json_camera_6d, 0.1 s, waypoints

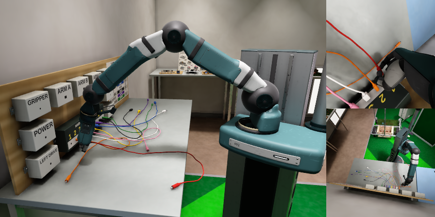R -320 145 924, -31 48 82, -13 83 -54, 2, tips 17 34 106, 19 57 108, 7 45 66. Base. Camera 491, -1 -95 -31
{"arm": {"position": [-0.320, 0.145, 0.924], "rotation": [0.940, 0.277, 0.200, -0.132, 0.834, -0.535], "gripper": 0.002, "thumb": [0.017, 0.034, 0.106], "index": [0.019, 0.057, 0.108], "middle": [0.007, 0.045, 0.066]}, "base": [0.000, 0.000, 0.000]}

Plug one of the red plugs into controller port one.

{"arm": {"position": [-0.341, 0.152, 0.931], "rotation": [0.944, 0.268, 0.194, -0.128, 0.836, -0.534], "gripper": 0.000, "thumb": [0.017, 0.036, 0.105], "index": [0.020, 0.051, 0.105], "middle": [0.007, 0.045, 0.064]}, "base": [0.000, 0.000, -0.001]}
